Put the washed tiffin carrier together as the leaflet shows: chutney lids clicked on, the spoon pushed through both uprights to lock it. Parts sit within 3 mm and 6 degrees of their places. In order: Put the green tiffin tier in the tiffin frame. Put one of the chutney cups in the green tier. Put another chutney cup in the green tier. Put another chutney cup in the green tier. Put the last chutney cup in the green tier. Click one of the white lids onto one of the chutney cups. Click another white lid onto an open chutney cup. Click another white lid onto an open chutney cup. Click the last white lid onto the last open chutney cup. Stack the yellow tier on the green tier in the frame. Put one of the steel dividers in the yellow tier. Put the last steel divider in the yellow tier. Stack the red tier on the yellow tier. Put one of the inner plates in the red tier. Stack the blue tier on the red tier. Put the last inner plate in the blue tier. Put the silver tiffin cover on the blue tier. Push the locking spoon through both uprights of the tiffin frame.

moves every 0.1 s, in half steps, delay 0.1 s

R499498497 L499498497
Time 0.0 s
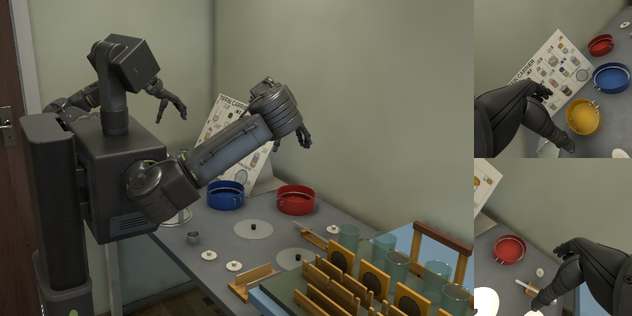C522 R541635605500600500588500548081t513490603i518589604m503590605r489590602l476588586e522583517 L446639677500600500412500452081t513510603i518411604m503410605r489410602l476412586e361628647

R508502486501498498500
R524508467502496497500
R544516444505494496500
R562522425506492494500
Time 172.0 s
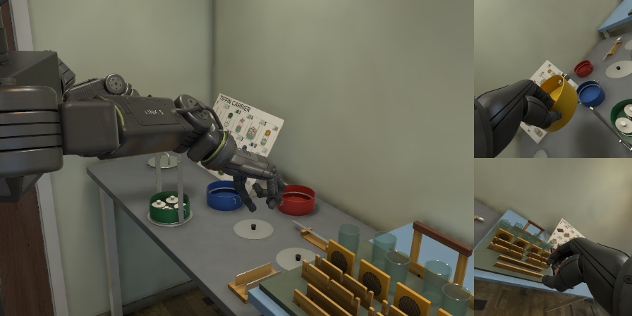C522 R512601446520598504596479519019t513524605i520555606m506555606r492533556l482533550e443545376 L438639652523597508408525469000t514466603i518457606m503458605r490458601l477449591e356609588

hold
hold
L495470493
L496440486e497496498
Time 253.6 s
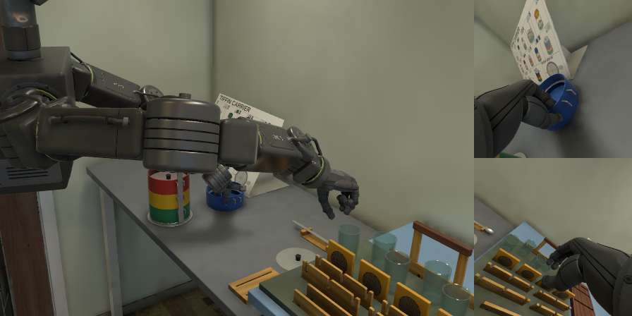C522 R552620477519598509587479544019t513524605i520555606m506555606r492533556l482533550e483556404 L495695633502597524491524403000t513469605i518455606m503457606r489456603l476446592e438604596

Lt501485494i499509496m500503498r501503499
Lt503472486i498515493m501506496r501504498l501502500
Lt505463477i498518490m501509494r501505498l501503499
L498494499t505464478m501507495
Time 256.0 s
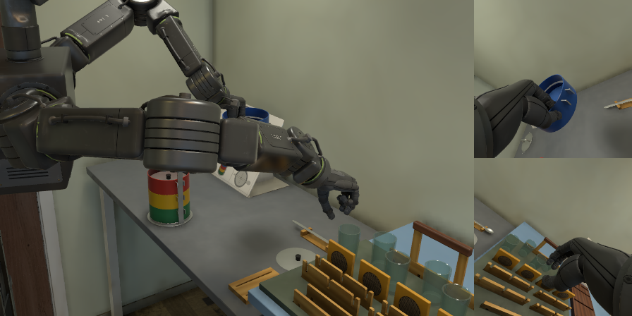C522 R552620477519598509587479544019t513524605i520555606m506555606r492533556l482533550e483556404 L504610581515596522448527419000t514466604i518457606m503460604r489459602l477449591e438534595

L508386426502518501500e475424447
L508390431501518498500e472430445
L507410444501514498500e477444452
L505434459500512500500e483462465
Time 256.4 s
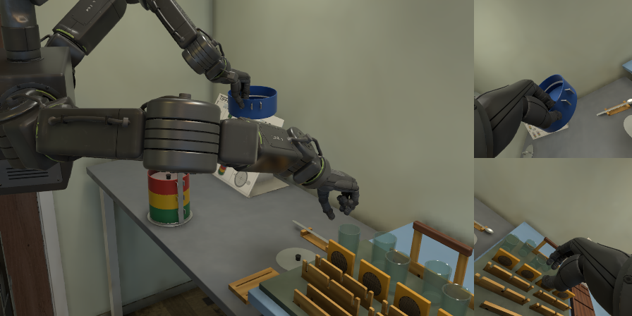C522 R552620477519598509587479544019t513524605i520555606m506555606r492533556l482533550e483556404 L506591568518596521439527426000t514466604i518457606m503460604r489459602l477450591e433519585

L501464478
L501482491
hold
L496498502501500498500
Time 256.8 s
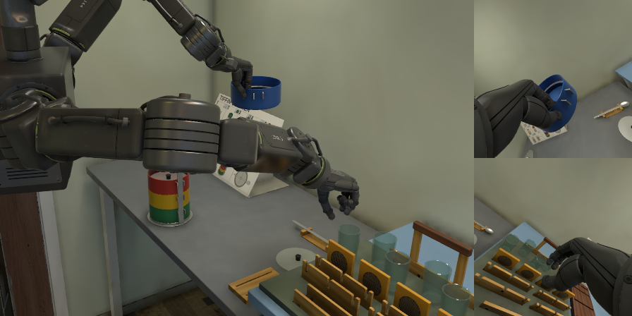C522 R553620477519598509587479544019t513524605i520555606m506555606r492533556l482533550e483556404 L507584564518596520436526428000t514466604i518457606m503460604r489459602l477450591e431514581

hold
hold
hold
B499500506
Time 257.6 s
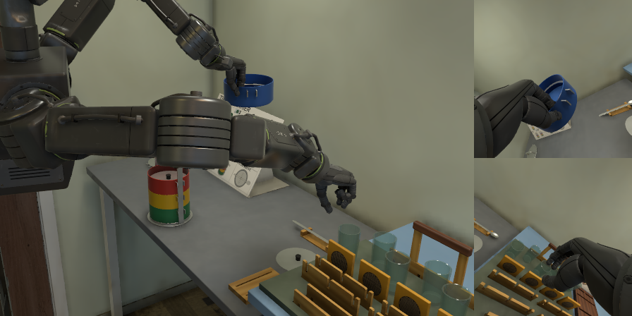C522 R552621486518598510584479549019t513524605i520555606m506555606r492533556l482533550e486556408 L501584570517596521441527424000t514466604i518457606m503460604r489459602l477450591e426514583

B492500560
B491500568
B491500574
B490500577
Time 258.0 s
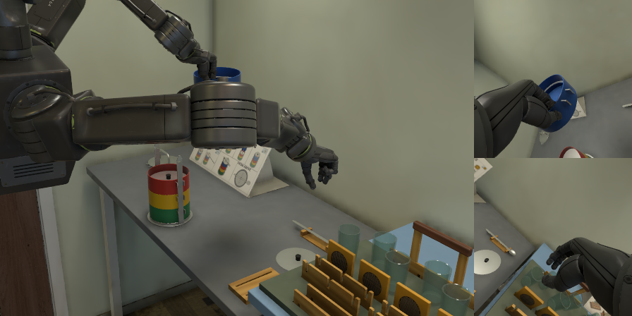C522 R546620516516598513574479564019t513524605i520555606m506555606r492533556l482533550e495556425 L481584589513596524455527415000t514466604i518457606m503460604r489459602l477450591e406514587

B490500579
B490500579
B490500576
B491501571
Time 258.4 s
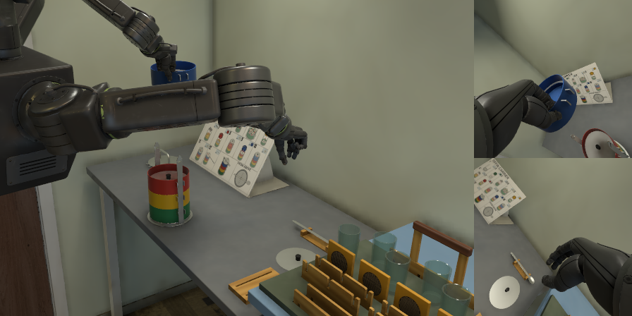C522 R532620551512598517557479580019t513524605i520555606m506555606r492533556l482533550e503556451 L451584607507596526476527407000t514466604i518457606m503460604r489459602l477450591e379514587

B492501565
B493500557
B493500547
B495500536
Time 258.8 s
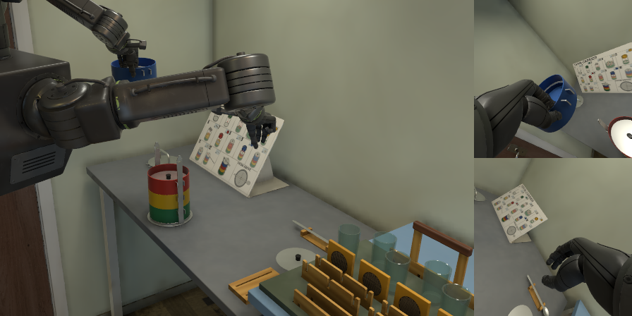C522 R515620575509598518542479589019t513524605i520555606m506555606r492533556l482533550e505556473 L425584616502596527494527404000t514466604i518457606m503460604r489459602l477450591e357514583

B497500525
L499498497502500501500 B499500513
hold
Lt500467480
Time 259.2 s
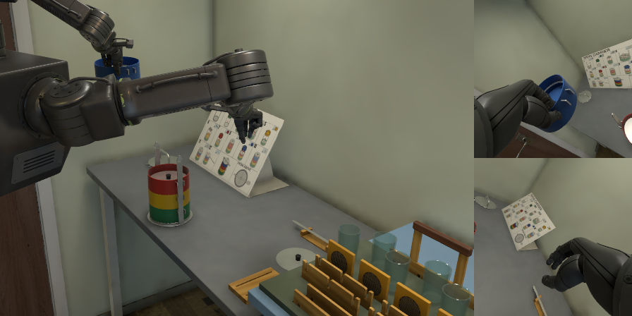C522 R508620583508598519536479591019t513524605i520555606m506555606r492533556l482533550e505556482 L416584617500596527500527404000t514466604i518457606m503460604r489459602l477450591e348514580

hold
hold
hold
hold
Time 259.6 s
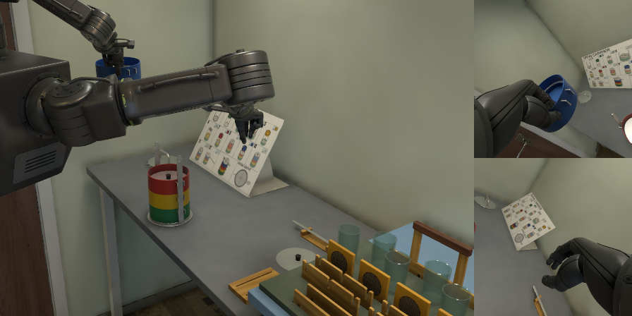C522 R509620583508598519536479591019t513524605i520555606m506555606r492533556l482533550e505556482 L417584617500596527500527404000t513466604i518457606m503460604r489459602l477450591e348514580

hold
hold
hold
R497506498e500508504 L497504498e502508501
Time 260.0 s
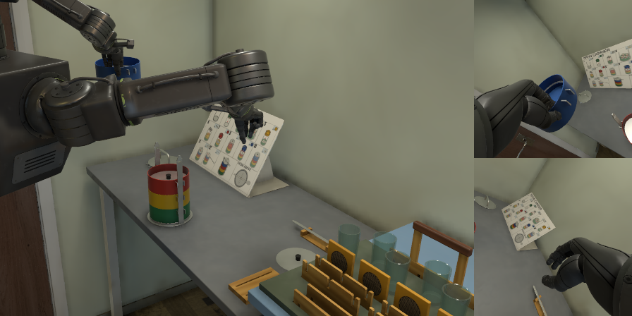C522 R509620583508598519536479591019t513524605i520555606m506555606r492533556l482533550e505556482 L417584618500596527500527404000t513466604i518457606m503460604r489459602l477450591e348514580

R497516498e500518504 L497514498e502520501
R497528498e500532504 L497528498e502534501
R498540499e500544504 L498540499e503546502
R498552499e500552504 L498552499e505552503
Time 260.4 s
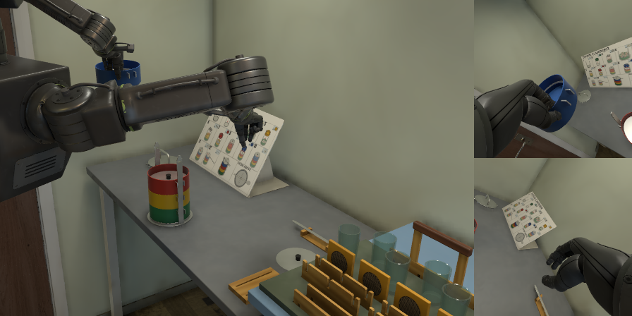C522 R509624583508598519536479591019t513524605i520555606m506555606r492533556l482533550e505558482 L417588617500596527500527404000t513466604i518457606m503460604r489459602l477450591e348516580

R498562499e501560505 L498562499e507556504
R497560498e500558504 L497560498e505556503
R497556498e500556504 L498556496e505556503
R498552496e500554504 L498550496e503554502
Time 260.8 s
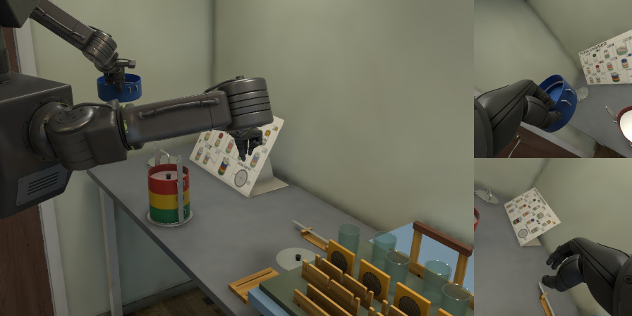C522 R509635583508598519536479591019t513524605i520555606m506555606r492533556l482533550e505568483 L417599618500596527500527404000t513466604i518457606m503460604r489459602l477450591e349526580

R498548496e500550504 L497546498e502552501
R497548498e500550504 L497548498e502552501
R497550498e500552504 L497550498e503552502
R498548499e500552504 L498548499e503552502
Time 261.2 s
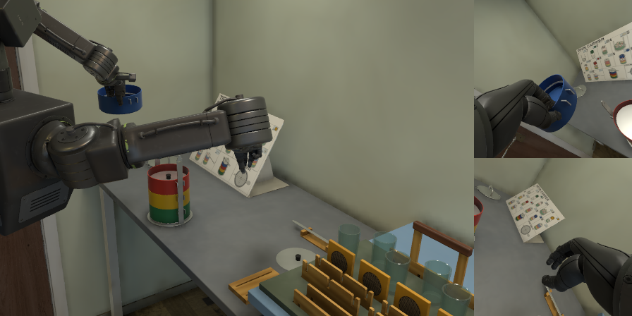C522 R509644583508598519536479591019t513524605i520555606m506555606r492533556l482533550e505577482 L417608617500596527500527404000t513466604i518457606m503460604r489459602l477450591e349535581

R498546499e500550504 L498546499e502550501
R498546499e500550504 L498546499e502550501
R497546498e500548504 L497544498e503550499
R497546498e500550504 L497546498e503550499
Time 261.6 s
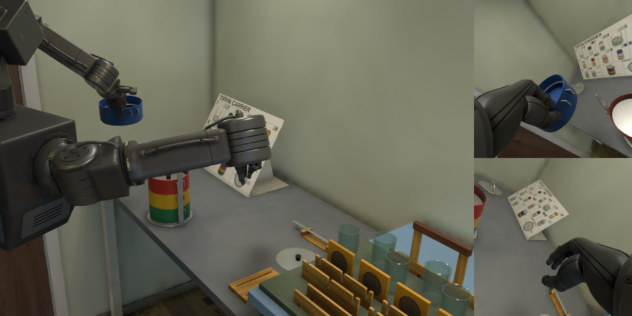C522 R509652583508598519536479591019t513524605i520555606m506555606r492533556l482533550e505586482 L417616618500596527500527404000t513466604i518457606m503460604r489459602l477450591e349544581

R497548498e500550504 L497548498e502552501
R498548499e500552504 L497548498e502552501
R498550499e500550504 L498548499e502552501
R498548499e500550504 L498548499e503552499
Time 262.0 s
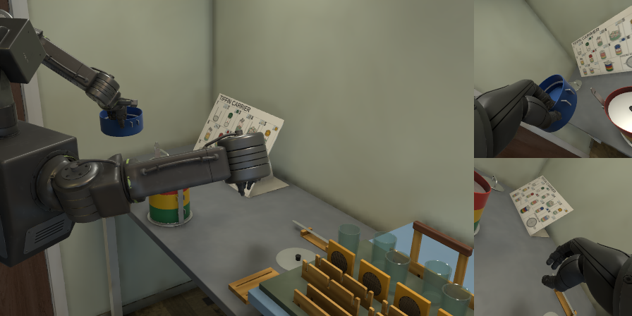C522 R509661583508598519536479591019t513524605i520555606m506555606r492533556l482533550e505595482 L416625617500596527500527404000t513466604i518457606m503460604r489459602l477450591e349552581

R497550498e500552504 L498550499e503554502
R497548498e499552502 L498546496e502552501
R498540499e499546502 L498538496t499467481r501503499e499548497
R498528499e499534502 L497528498e498538496
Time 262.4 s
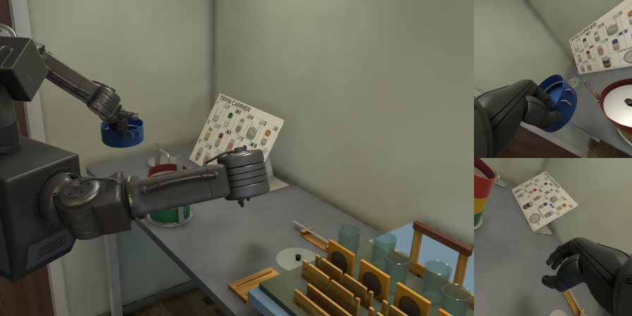C522 R509670583508598519536479591019t513524605i520555606m506555606r492533556l482533550e505604483 L417634617500596527500527404000t513466604i518457606m503460604r489459602l477450591e349561581

hold
L498504499
hold
hold
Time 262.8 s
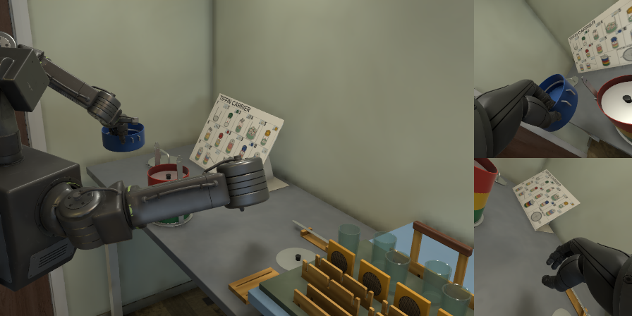C522 R509673583508598519536479591019t513524605i520555606m506555606r492533556l482533550e505608482 L417637617500596527500527404000t513467604i518458606m503460604r489458603l477450591e348566580

hold
L504500472500502500500
L513500445499506502500
L535502419497512501500e543480469
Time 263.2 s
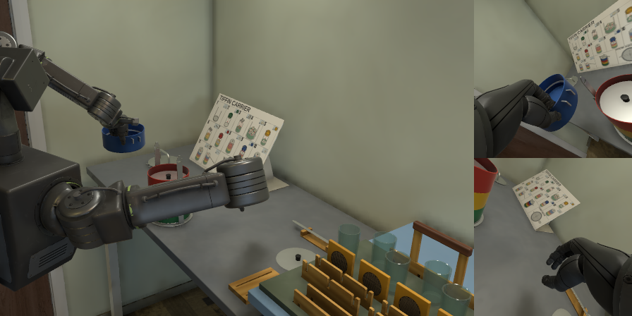C522 R509673583508598519536479591019t513524605i520555606m506555606r492533556l482533550e505608482 L417637615500596527499527404000t513467604i518458606m503460604r489458603l477450591e349566580

L557502413496514502500e564476456
R499500497 L582504427495514501500e578494469
L596502449495514501500
L588504472496512500500
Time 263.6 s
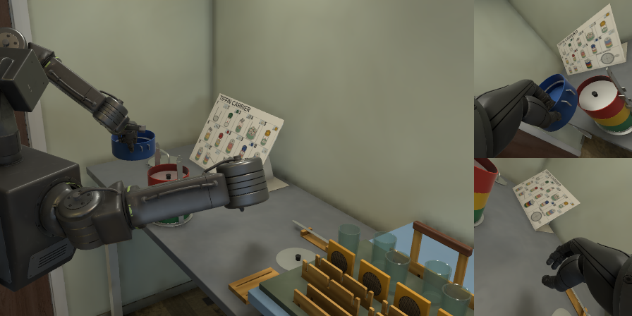C522 R509673582508598519536479591019t513524605i520555606m506555606r492533556l482533550e505608482 L428637602501597525491525403000t513467604i518458606m503460604r489458603l477450591e358563574

L566502490497510501500
L536500498
L514498499t501467480m501508496r501505498
hold
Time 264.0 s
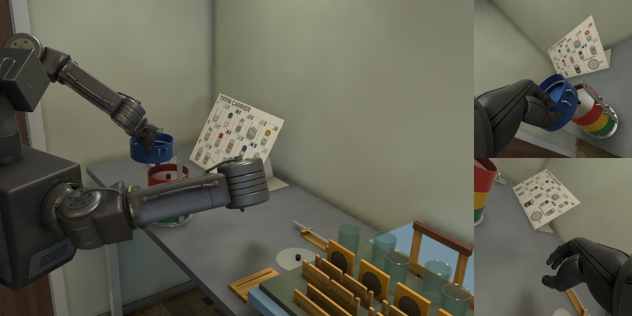C522 R509673583508598519536479591019t513524605i520555606m506555606r492533556l482533550e505608482 L440638600501597523486522404000t513467604i518458606m503460604r489458603l477450591e368566574

hold
L497498501501500498500
L501498503
L513500514502494497500
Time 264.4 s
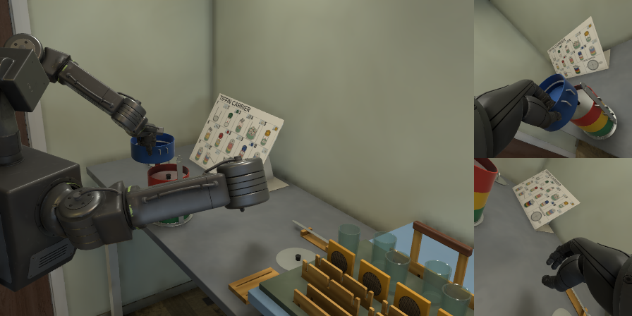C522 R509673583508598519536479591019t513524605i520555606m506555606r492533556l482533550e505608482 L440638600502597523486523404000t513467604i518458606m503460605r489458603l477450591e368566574

L531502527502490497500
L543504537501490498500
L550506538
L540516530499498502500
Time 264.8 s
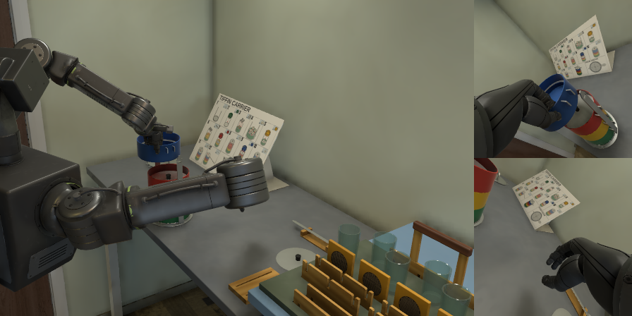C522 R509673583508598519536479591019t513524605i520555606m506555606r492533556l482533550e505608482 L446639604502597523491523403000t513467604i518458606m503460605r489458603l477450591e372569574

L526528522e536528505
L512542511499500502500e530526504
L502550504498500503500
L500550500497500505500
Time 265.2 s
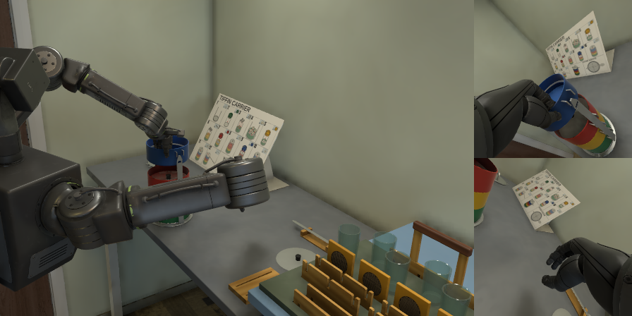C522 R509673583508598519536479591019t513524605i520555606m506555606r492533556l482533550e505608482 L451644608500598522491521403000t513467604i518458606m503460605r489458603l477450591e379574575

L498544499497500505500
L498534499
L498522499
L498514499
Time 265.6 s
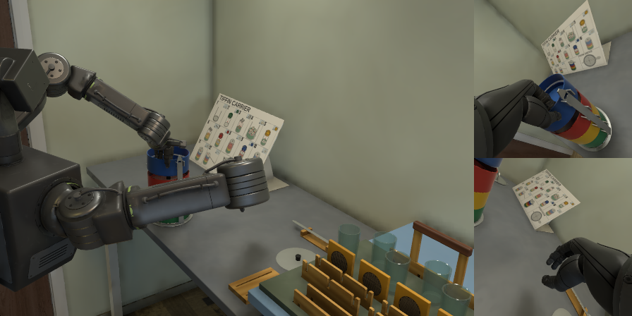C522 R509673583508598519536479591019t513524605i520555606m506555606r492533556l482533550e505608482 L451652608497598520491519402000t513467604i518458606m503460605r489458603l477450591e382578577

L498510499504500498500
L497508501505500496500
L495506501506500494500
L496504500
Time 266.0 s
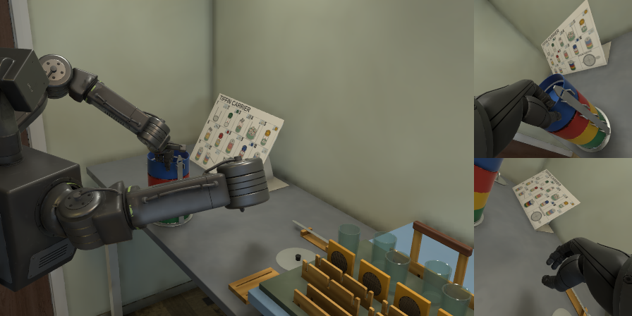C522 R509673583508598519536479591019t513524605i520555606m506555606r492533556l482533550e505608482 L451654608499598521491521403000t513467604i518458606m503460605r489458603l477450591e383579577

L497504498503500495500
L498504499
L497504498502500497500
hold
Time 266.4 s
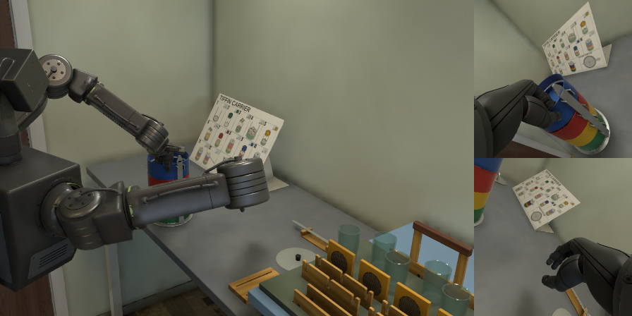C522 R509673583508598519536479591019t513524605i520555606m506555606r492533556l482533550e505608482 L451655608501597523492523403000t513467604i518458606m503460605r489459603l477450591e383580577

L496502500
hold
hold
Li498521489m501508495
